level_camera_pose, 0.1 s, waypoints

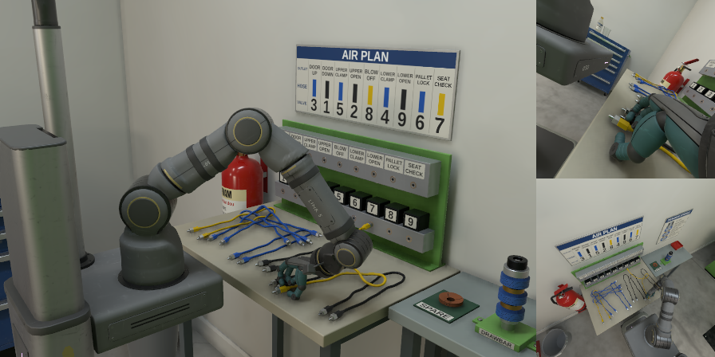R 37 572 1048, -39 92 2, -46 -22 86, 13, tips 14 22 90, 15 58 89, 5 37 62. Base. Camera 1426, 0 28 96, 100 0 0
R509643512461592502454478586013t500500500i500500500m500500500 B500500500

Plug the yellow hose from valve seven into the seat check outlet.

R511644509466593489447490584014i499499503m500500501
